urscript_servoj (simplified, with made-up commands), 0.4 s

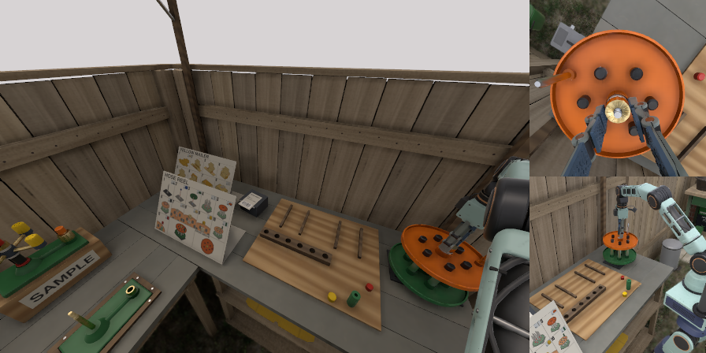R joints -6 49 -24 61 18 73 104, 657 -65 211, 0 0 -100, -87 49 0, 37. Torso joints 423. Base. Camera -12 191 727, 64 52 -57, 63 -77 0
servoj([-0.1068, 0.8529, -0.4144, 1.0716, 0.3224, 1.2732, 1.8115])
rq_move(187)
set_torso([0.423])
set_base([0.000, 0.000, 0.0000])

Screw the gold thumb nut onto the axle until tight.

servoj([-0.1612, 0.8757, -0.5287, 1.0680, 0.4133, 1.2920, 2.3671])
rq_move(159)
set_base([0.000, 0.000, 0.0003])
